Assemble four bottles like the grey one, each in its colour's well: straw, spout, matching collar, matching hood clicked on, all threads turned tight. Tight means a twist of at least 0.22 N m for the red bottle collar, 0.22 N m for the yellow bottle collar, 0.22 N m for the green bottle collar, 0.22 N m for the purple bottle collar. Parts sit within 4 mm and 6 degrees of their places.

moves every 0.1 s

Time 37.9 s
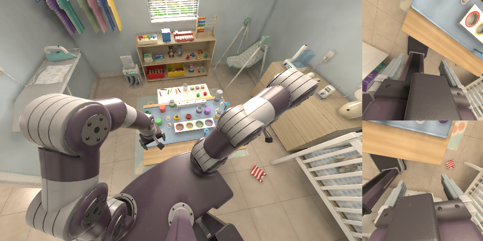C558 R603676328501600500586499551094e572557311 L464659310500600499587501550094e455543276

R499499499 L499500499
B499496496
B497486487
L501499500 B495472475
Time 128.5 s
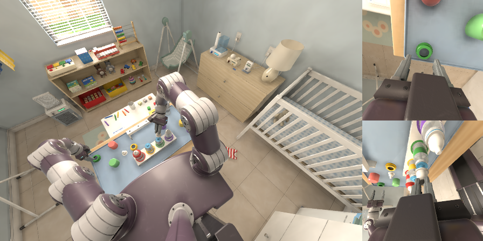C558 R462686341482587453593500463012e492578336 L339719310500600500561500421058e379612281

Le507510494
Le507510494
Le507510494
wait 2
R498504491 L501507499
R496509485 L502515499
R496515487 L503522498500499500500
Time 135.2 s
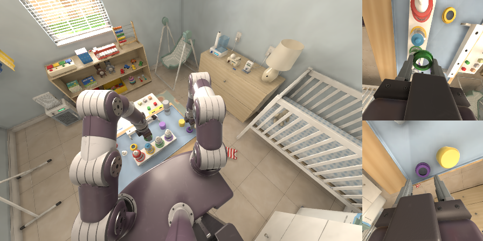C558 R519714371500600499455501589058e519587350 L448685332499600500434500575047e445565302

R503527501 L543494509501466499500
R500515499501499500500 L532503506501476499500
L519509503501487499500
L508508500500494499500
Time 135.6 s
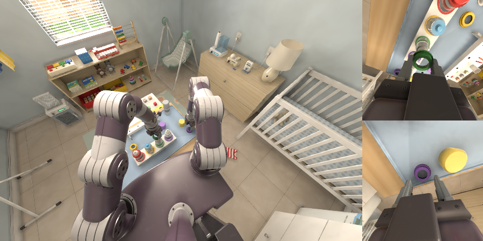C558 R519720371500600500452500588058e520594352 L459687335499600500415499553047e454567303

hold
hold
R500500499
hold
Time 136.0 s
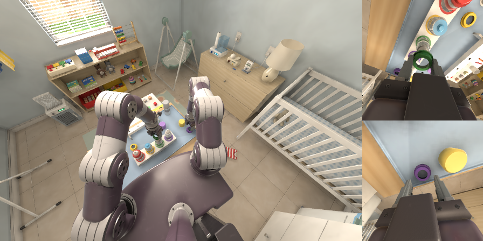C558 R519720371500600500452500588058e520594352 L460687335500600500414500552047e454568303

hold
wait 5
R499506499 L499509499
R499513499 L498519499
R500520499 L498524499
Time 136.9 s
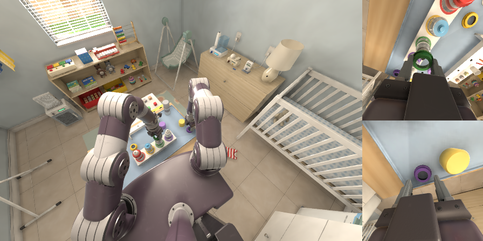C558 R519723371500600500452500588058e520597353 L459691335500600500415500552047e454571305

R500522499 L498522500
R500520499 L499517499
R499514499 L499512499
R499507499 L499511498
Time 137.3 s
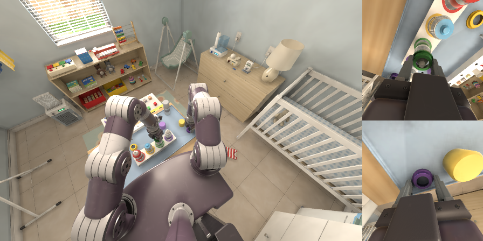C558 R519731370500600500452500588058e520605354 L459699335500600500415500552047e454578308

L499510498
R500500499
R500500499500500500492 L499508499
hold
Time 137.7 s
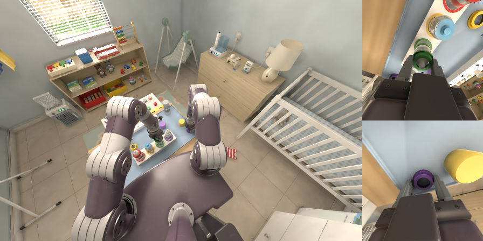C558 R520732371500600500452500588058e520606355 L459700336500600500415500552047e454579309

hold
L499508499
R499500501
R499502501
R499503500
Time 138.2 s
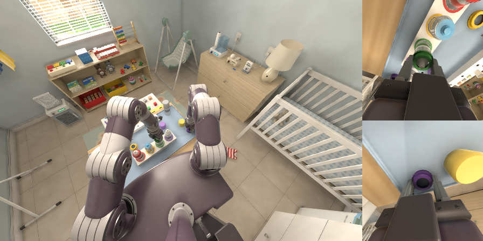C558 R520732371500600500452500588050e520607355 L459700336500600499415500552047e454579309

R499502500
R499501501
hold
R499501501500500500460
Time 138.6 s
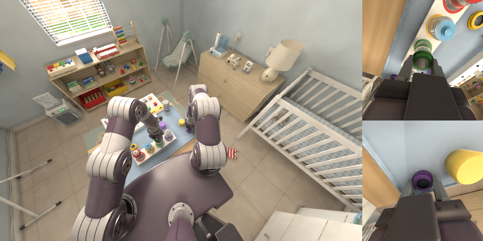C558 R520733371500600500452500588048e520607355 L459700335500600500414500552047e455579309

R499501501500500500460
R499501500500500500490
R499501500500500500490
R499501500500500500490
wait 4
L499502499
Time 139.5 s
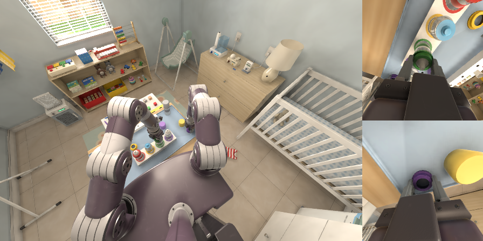C558 R520733371500600500453500588047e520607355 L459700335500600500415500552047e455579309

L499499499
L499498499
L500499499
L500501499
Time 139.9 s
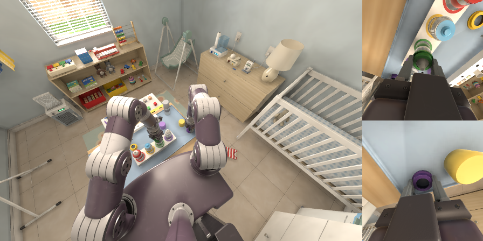C558 R520732371500600500453500588047e520607354 L459700335500600500414500552047e455578308

L500503499
L499505499
L499506499
hold
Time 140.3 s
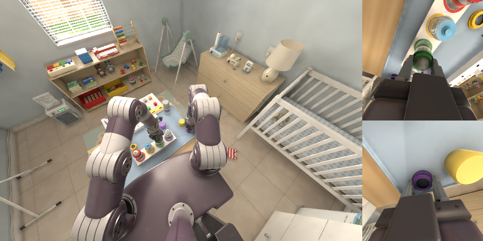C558 R520733371500600500453500588047e520607354 L459701335500600501414499552047e455579309

hold
L499501499
L499499499
L500498500
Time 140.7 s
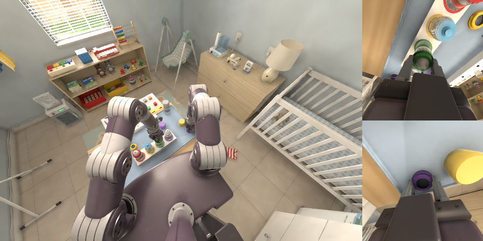C558 R520733371500600500453500588047e520607354 L459701335500600500415500552047e455579309

hold
L499500500
L499503500
L499503500
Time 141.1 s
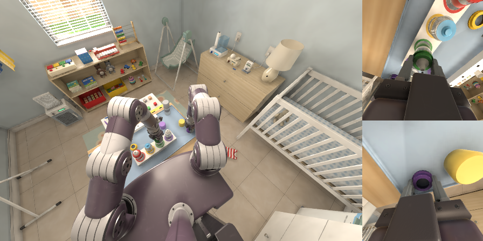C558 R520733371500600500453500588047e520607354 L459701335500600500414500552047e455579309

L500503499
hold
hold
hold
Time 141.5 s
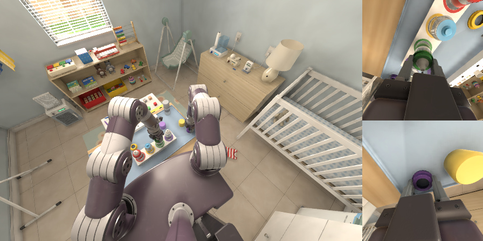C558 R520733371500600500453500588047e520607355 L459701335499600500414499552047e455579309

L499501499
L499499499
L499498499
hold
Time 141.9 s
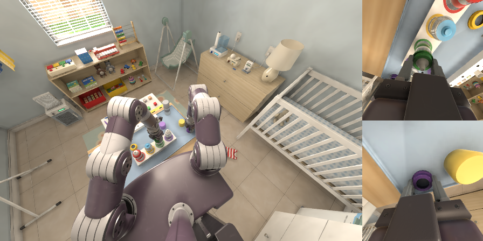C558 R520733371500600500453500588047e520607354 L459700335500600500415500552047e455579308

L499501500
L499503500
L499503499
L500503499
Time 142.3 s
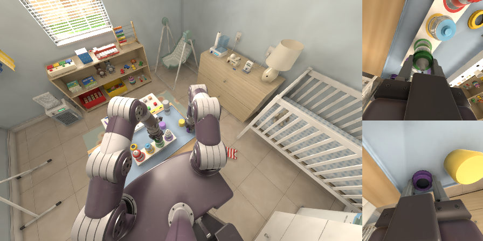C558 R520733371500600500453500588047e520607354 L459701335500600501414499552047e455579309

hold
hold
L499503498
hold
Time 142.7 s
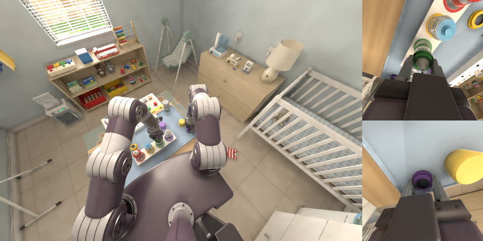C558 R520733371500600500452500588047e520607354 L459701335499600501414499552047e455579309

hold
hold
L499494498
L499485498
L499473500
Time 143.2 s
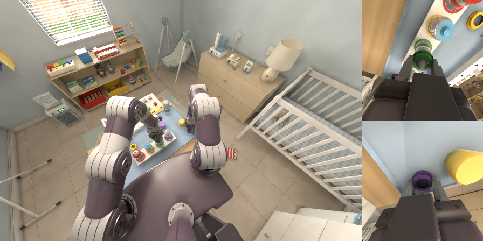C558 R520733371500600500452500588047e520607354 L459699335500600500415500552047e454577308

L499467499
L499472499
L499484498
L499494499
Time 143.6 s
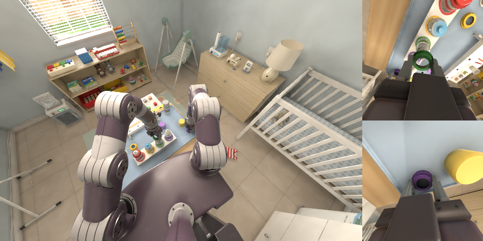C558 R520733371500600500452500588047e520607354 L459688335500600500415500552047e454568303

hold
hold
hold
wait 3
L499509500
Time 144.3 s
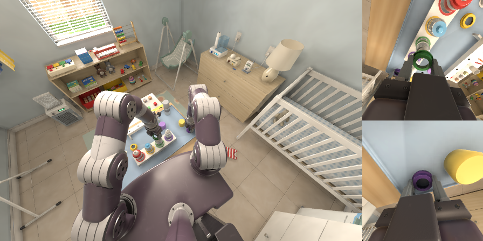C558 R520733371500600500452500588047e520607354 L459687334500600500415500552047e454568303

L499519501
L499524501
L500522501
L500518500
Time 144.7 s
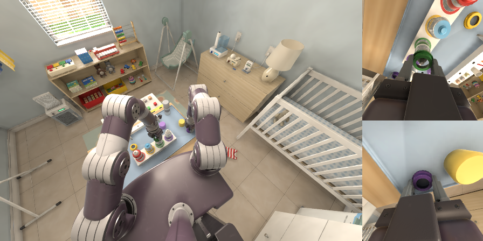C558 R520733371500600500453500588047e520607354 L459696335500600500414500552047e454575307

L499513499
L499511499
L499510499
L499507499
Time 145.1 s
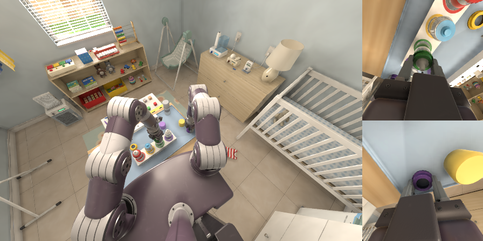C558 R519733371500600500452500588047e520607354 L459701335500600500415500552047e454579309

hold
hold
L499501499
L499499499
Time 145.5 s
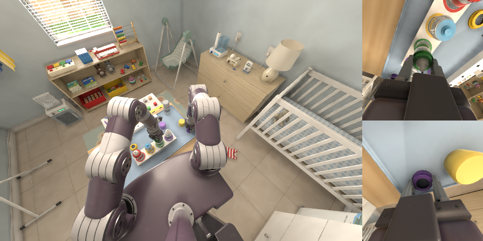C558 R520733371500600500452500588047e520607355 L459701335500600501415500552047e454579309

L500498500
hold
L500500500
L500502500
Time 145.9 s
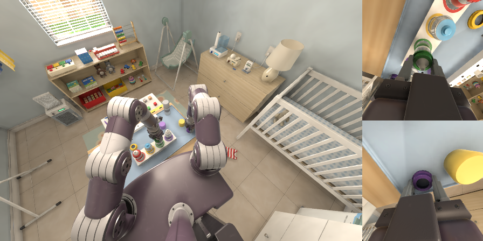C558 R519733371500600500452500588047e520607354 L459701335500600500415500552047e455579308

L499503500
L499502500
hold
hold
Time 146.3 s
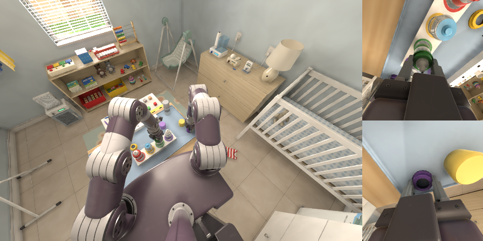C558 R520733371500600500452500588047e520607354 L459702335500600500415500552047e455580309

L499504499500522500500
L499507499500544500500
L499506499500553500500
L499506498500553500500
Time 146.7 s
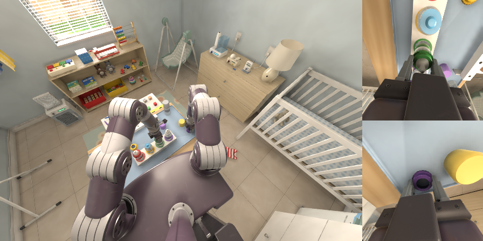C558 R519733371500600500452500588047e520607355 L459702336500600500450500586047e454581309

L499506499501554501500
L499506499501554501500
L499506499501553500500
L499506499501553500500
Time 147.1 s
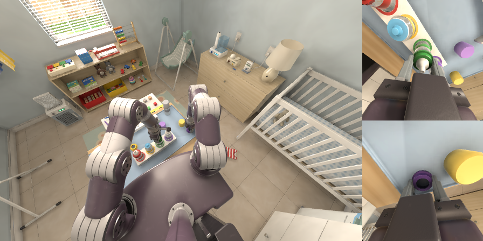C558 R520733371500600500452500588047e520607355 L459702336500600500524500597047e454581309

L499506499501554501500
L499506500501554501500
L499506500500554500500
L499506500500554500500
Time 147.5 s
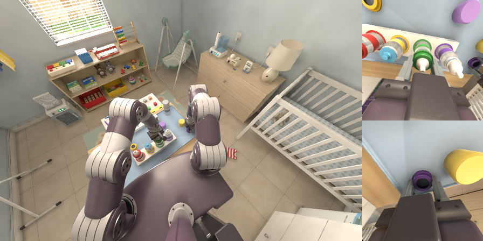C558 R520733371500600500452500588047e520607355 L459702336500600500580501560047e454581309

L499506499501554500500
L499506499501553500500
L500506500500553500500
L500506500500553500500
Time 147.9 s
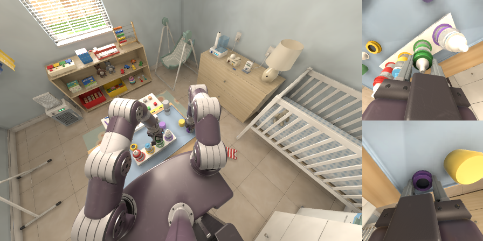C558 R520733371500600500452500588047e520607355 L459702336500600500597500478047e455581309

L500506500501554500500
L500506500501554500500
L500506500500554500500
L500506500500554500500
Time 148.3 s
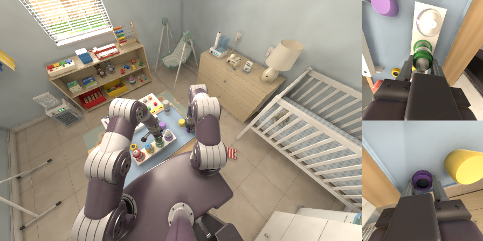C558 R520733371500600500452500588047e520607355 L459703336500600500554500416047e455581309

L500506499501554500500
L500506499501554500500
L500506499500554500500
L500507499500553500500
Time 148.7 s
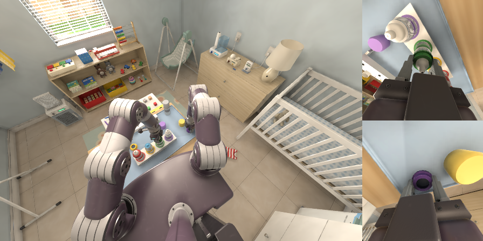C558 R520733371500600500452500588047e520607355 L459703336500600500479500402047e455581309

L500507499500554500500
L500507499501554500500
L500507499501554500500
L500507499500550500500
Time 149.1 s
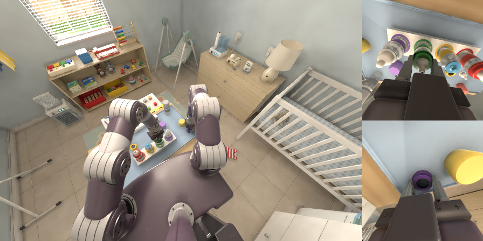C558 R520733371500600500452500588047e520607355 L459703336500600500416500445047e455582309

L500506499500532500500
L500506498
hold
hold
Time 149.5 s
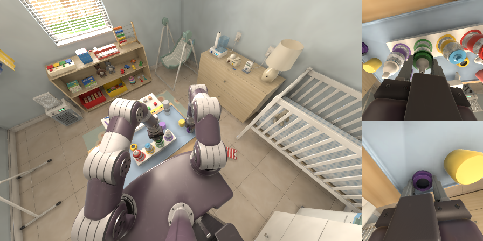C558 R520733371500600500452500588047e520607355 L459703336499600500404499471047e455582309

L500504499
L500501498500501499514
hold
hold
L499499500
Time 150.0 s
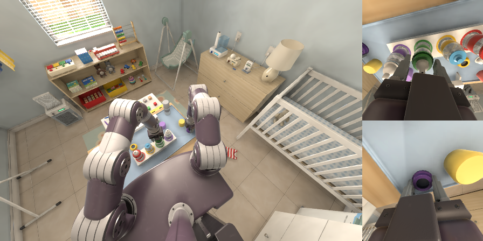C558 R519733371500600500452500588047e520607354 L459703335500600500404500472061e455582308

L499499500500495500500
L499498500500476500500
L499498499500456500500
L498498499500445499500
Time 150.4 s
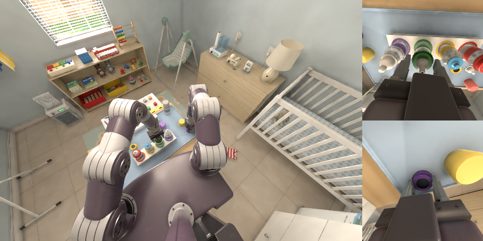C558 R520733371500600500452500588047e520607354 L459702335500600500419500442061e454581308

L498498499500444499500
L499499500500444500500
L500499500500443500500
L500500500500443500500
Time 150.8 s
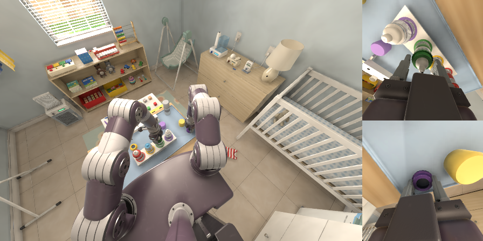C558 R520733371500600500452500588047e520607354 L459702335500600500477500403061e454581308

L499500499500443499500
L499500499500443499500
L499500499500443499500
L499500499500443500500
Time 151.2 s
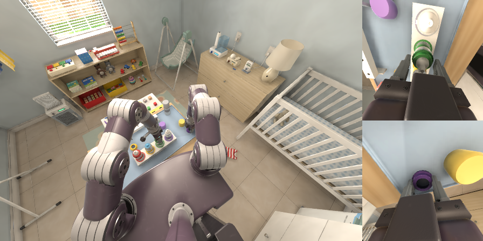C558 R520733371500600500452500588047e520607354 L459702335500600500557500418061e454581308

L499500499500443500500
L500500500500444499500
L500500500500443499500
L499499499500443499500
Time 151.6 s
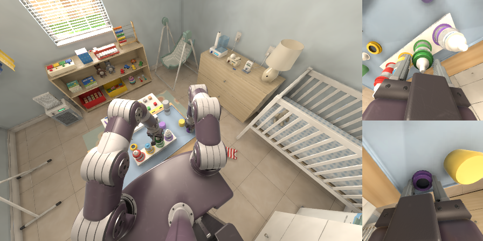C558 R520733371500600500452500588047e520607354 L459702335500600500600500496061e454581308

L499499499500443499500
L499500500500443499500
L500500500500443499500
L500500499500443499500
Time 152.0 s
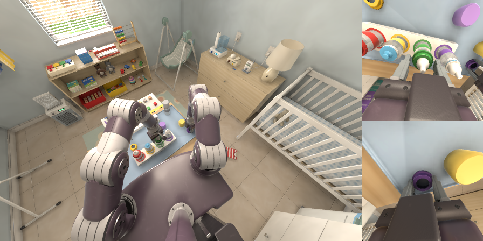C558 R520733371500600500452500588047e520607354 L459702335500600500577500564061e454581308

L499500499500443500500
L499500500500443500500
L500500500500443499500
L500499499500443499500
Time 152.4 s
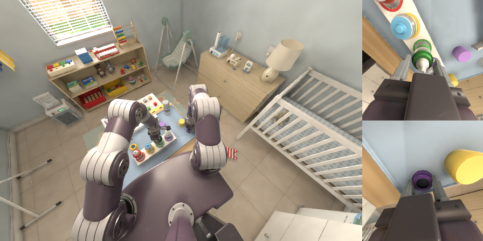C558 R520733371500600500452500588047e520607354 L459702335500600500494500600061e454581308

L499499499500443499500
L499500500500443500500
L499501500500447500460
L500501499500466500460
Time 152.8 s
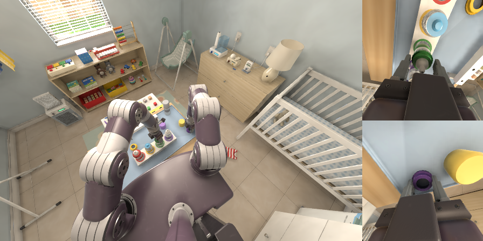C558 R520733371500600500452500588047e520607354 L459702335500600500423500564048e454581308

L499500499501487500460
L499500500500498500490
L499500500500504500490
L499503500500524500490
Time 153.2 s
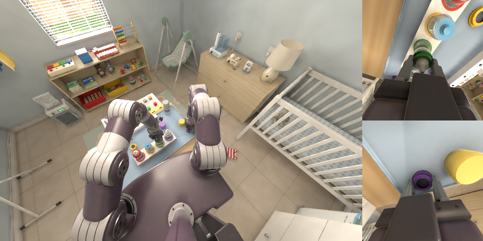C558 R520733371500600500452500588047e520607354 L459702335500600500417500556047e454581307

L500505499500545500500
L500506499500555500500
L500506499500557500500
L499506499500558500500
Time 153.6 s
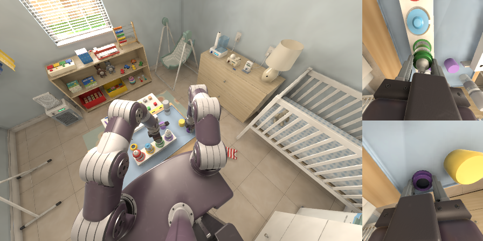C558 R520733371500600500452500588047e520607355 L459702336500600500465500594047e454582308

L499506499500558500500
L500506499500557500500
L500506498500557501500
L499506498500558501500
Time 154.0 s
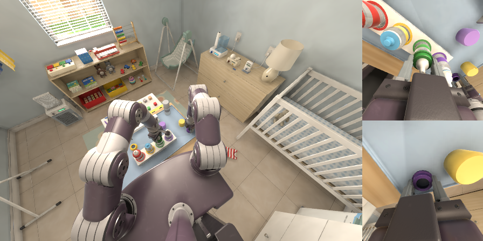C558 R520733371500600500452500588047e520607355 L459702336500600500554500584047e454582308

L499506498500558501500
L499506498500558500500
L499506498500558501500
L499506498500557501500
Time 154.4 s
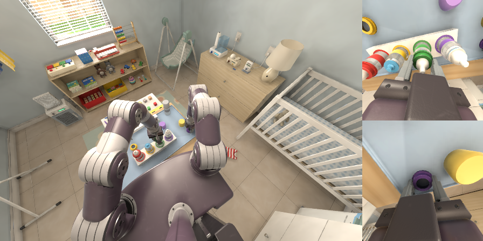C558 R520733371500600500452500588047e520607355 L459703336500600501596499526047e454582308

L499506498499557501500
L499506498499558501500
L499506498500558501500
L498506498500557501500
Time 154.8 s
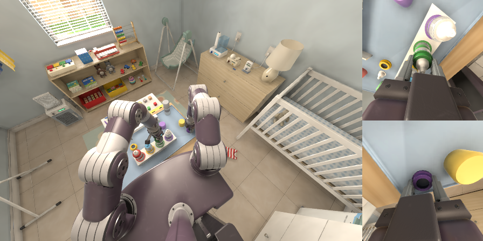C558 R520733371500600500452500588047e520607355 L459703336501600500579499438047e454582308

L498506498500558501500
L498506498501558502500
L498506498501558502500
L498506499501557501500
